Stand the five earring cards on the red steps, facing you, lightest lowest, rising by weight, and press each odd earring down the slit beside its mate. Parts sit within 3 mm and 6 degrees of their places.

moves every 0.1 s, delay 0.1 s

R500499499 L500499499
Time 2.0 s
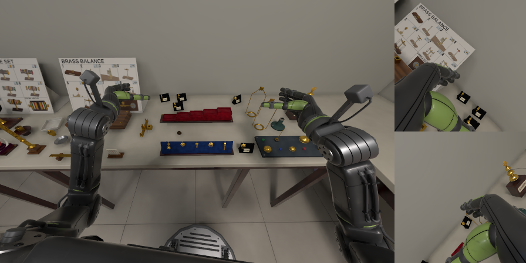C547 R562557344438521575577499564096t515488623i521606624m504606625r487607622l472604602e602607253 L440563363555531577580505441096t515512623i521394624m504394625r487393622l472396602e408612276

R500496499 L500496499
R500489499e500491501 L500489499e500491501
R500481498e500483499 L500481498e500483499
R500478498e500479497 L500478498e500479497
R500482499e500482497 L500482498e500482497
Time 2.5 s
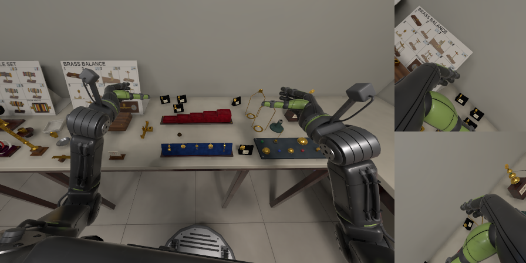C547 R563556344438521575577499564096t515488623i521606624m504606625r487607622l472604602e602608254 L441562363555531577580505441096t515512623i521394624m504394625r487393622l472396602e408613276

R500490499e500489499 L500490499e500489498
L499496499
hold
hold
L500498499
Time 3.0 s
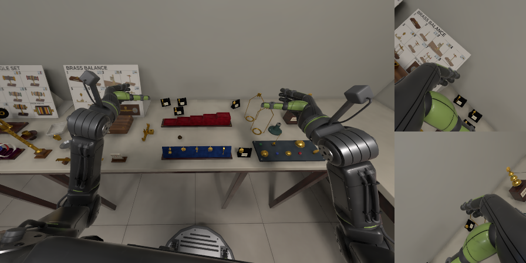C547 R563557344438521575577499564096t515488623i521606624m504606625r487607622l472604602e602607253 L440563363555531577580505441096t515512623i521394624m504394625r487393622l472396602e408612275

hold
B504498502
B514494508
B528488516
B540483522
B548480526
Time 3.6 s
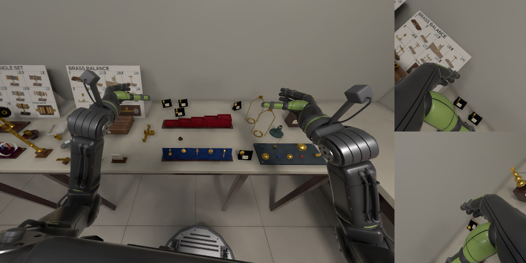C546 R563556344438521576577498564096t515488623i521606624m504606625r487607622l472604602e603607255 L441562363555530577580505441096t515512623i521394624m504394625r487393622l472396602e410612278

B552479528
R500499500 B549480526
B541483523
B530487517
B517493510
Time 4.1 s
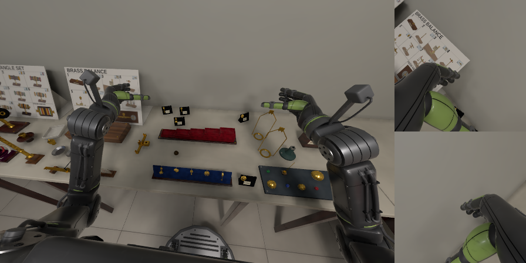C547 R562557343438521575577499564096t515488623i521606624m504606625r487607622l472604602e601607251 L440563362555532577580505441096t515512623i521394624m504394625r487393622l472396602e407612274

hold
hold
hold
hold
hold
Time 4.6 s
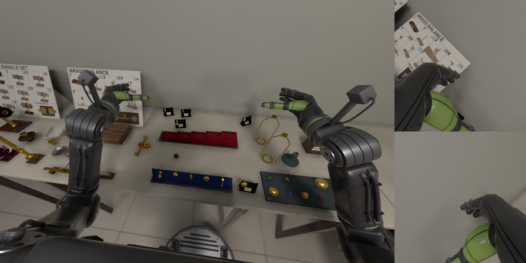C546 R562556343438521575577498564096t515488623i521606624m504606625r487607622l472604602e603607253 L440562362555531577580505441096t515512623i521394624m504394625r487393622l472396602e408612276

hold
hold
hold
hold
hold
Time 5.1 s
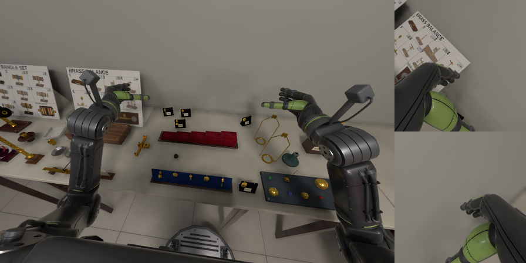C547 R562556343438521575577499564096t515488623i521606624m504606625r487607622l472604602e602607253 L440563363555531577580505441096t515512623i521394624m504394625r487393622l472396602e408612275

hold
Li501500500r500508501l500501501
Li502500500m501500500r500538496l502520507
Lm502500500r502562471l505552498
Li502500500r502552451l507562471
